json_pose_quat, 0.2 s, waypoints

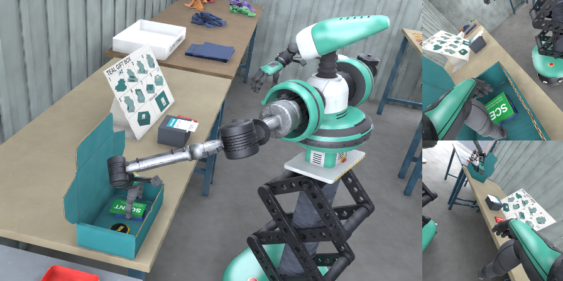R 422 -220 950, 4 17 -98, 26 95 18, 86, tips 15 -4 125, 21 97 126, 4 97 126, -12 98 121, -27 98 106. L 282 658 838, 1 -1 -100, -55 84 -2, 86, tips 15 4 124, 21 -98 126, 4 -97 125, -12 -98 122, -28 -97 106. Base. Camera -493 1342 1683, 52 -69 -50, -75 -65 12
{"right": {"position": [0.422, -0.220, 0.950], "rotation": [0.007, 0.130, 0.988, 0.088], "gripper": 0.086, "thumb": [0.015, -0.004, 0.125], "index": [0.021, 0.097, 0.126], "middle": [0.004, 0.097, 0.126], "ring": [-0.012, 0.098, 0.121], "little": [-0.027, 0.098, 0.106]}, "left": {"position": [0.282, 0.658, 0.838], "rotation": [0.001, -0.286, 0.958, -0.008], "gripper": 0.086, "thumb": [0.015, 0.004, 0.124], "index": [0.021, -0.098, 0.126], "middle": [0.004, -0.097, 0.125], "ring": [-0.012, -0.098, 0.122], "little": [-0.028, -0.097, 0.106]}, "base": [0.000, 0.000, 0.000]}

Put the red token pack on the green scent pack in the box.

{"right": {"gripper": 0.087, "index": [0.021, 0.098, 0.125], "middle": [0.004, 0.097, 0.125], "ring": [-0.012, 0.097, 0.122], "little": [-0.027, 0.099, 0.105]}, "left": {"position": [0.280, 0.655, 0.878], "rotation": [-0.004, -0.284, 0.959, -0.009], "ring": [-0.012, -0.097, 0.122], "little": [-0.028, -0.098, 0.106]}}
